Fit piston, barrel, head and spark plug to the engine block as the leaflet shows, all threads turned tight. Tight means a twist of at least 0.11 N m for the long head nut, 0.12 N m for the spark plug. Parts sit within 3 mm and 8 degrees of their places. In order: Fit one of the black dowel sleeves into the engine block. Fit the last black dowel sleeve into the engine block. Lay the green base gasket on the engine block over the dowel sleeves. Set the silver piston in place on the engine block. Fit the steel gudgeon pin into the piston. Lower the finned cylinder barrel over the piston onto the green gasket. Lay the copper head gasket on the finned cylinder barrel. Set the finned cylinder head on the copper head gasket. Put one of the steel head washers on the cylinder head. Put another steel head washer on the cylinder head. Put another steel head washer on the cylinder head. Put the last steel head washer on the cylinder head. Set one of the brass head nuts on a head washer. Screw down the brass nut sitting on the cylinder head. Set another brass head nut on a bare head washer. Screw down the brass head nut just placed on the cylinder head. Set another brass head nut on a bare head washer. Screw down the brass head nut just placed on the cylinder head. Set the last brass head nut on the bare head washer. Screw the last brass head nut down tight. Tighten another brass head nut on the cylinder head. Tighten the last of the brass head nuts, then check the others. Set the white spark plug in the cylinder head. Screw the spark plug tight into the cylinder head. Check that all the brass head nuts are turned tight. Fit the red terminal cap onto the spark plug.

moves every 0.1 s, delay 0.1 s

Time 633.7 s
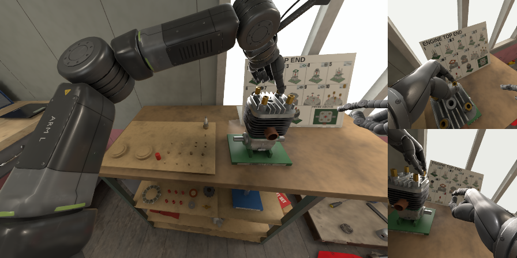C539 R591555305468582547530462587000t533578594i529610621m505540564r490538559l478537555e624519187 L562539341548587486471501404002t517466624i516443625m507455563r490457556l478458551e453513315 E525530

L498498499500510499500
L498498499
hold
Lt495469486
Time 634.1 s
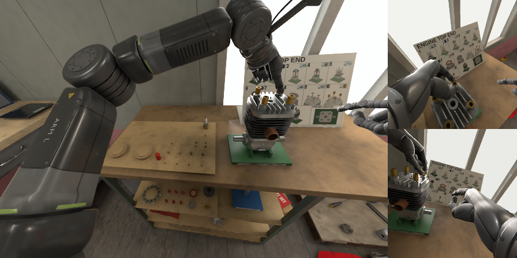C539 R591555305468582547530462587000t533578594i529610621m505540564r490538559l478537555e624519187 L562539341547587482462501408002t517466624i516443625m507455563r490457556l478458551e452516316 E525530

L498498499499501500500
hold
hold
hold
L498498498500505500500
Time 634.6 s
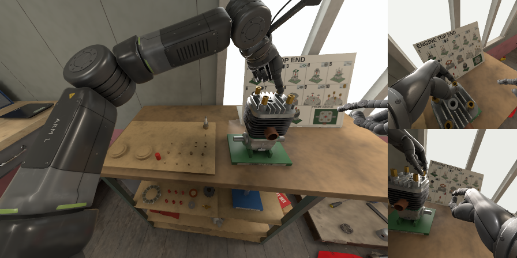C539 R591555305468582547530462587000t533578594i529610621m505540564r490538559l478537555e624519187 L562539341546586481461500408003t517467625i516443625m507455563r490457556l478458551e452516316 E525530

L498498499500509500500
L498498499500510500500
L498498499500509500500
L498498499500506500500
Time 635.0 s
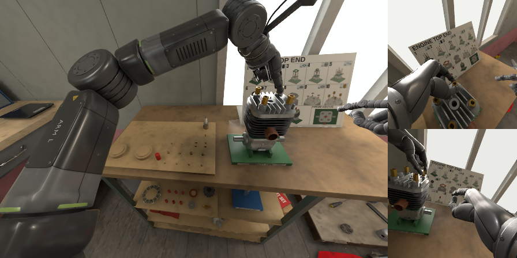C539 R591555305468582547530462587000t533578594i529610621m505540564r490538559l478537555e624519186 L562539341544587477453500412002t517466625i516443625m507455563r490457556l478458551e452518317 E525530

hold
Lt494469486
hold
hold
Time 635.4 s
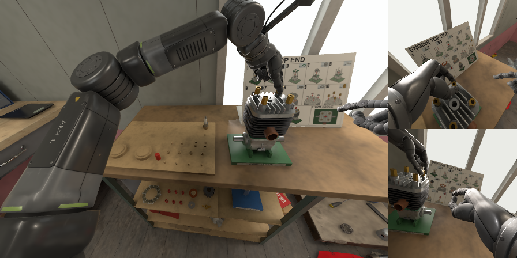C539 R591555305468582547530462587000t533578594i529610621m505540564r490538559l478537555e623519187 L562539340544586475449500414000t514465624i517444625m507455563r490457556l478458551e452519318 E525530

L493499504500503500500
L493500505500507500500t503474488
L492500507500508500500
L492499507501506501500t505475488i504525486e501503501
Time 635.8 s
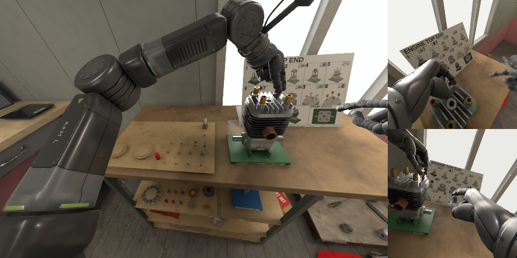C539 R591555306468582547530462587000t533578594i529610621m505540564r490538559l478537555e623518188 L563539339541586471442500418000t510461623i517448624m507455563r490457556l478458551e453522319 E525530

L492499507501503501500
hold
hold
L491499508500499500500t502481492i502518491
Lt501494498i501506498
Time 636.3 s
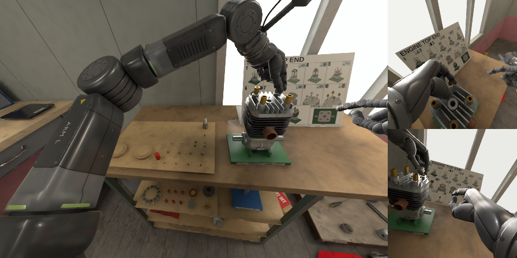C539 R591555306468582547530462587000t533578594i529610621m505540564r490538559l478537555e623518188 L563539339540587470439500421000t512460622i518448624m507455563r490457556l478458551e453522319 E525530

Lt500501500i500499500
Lt499501500
L493499506t498501499i499500499
Lt498501499i499501499
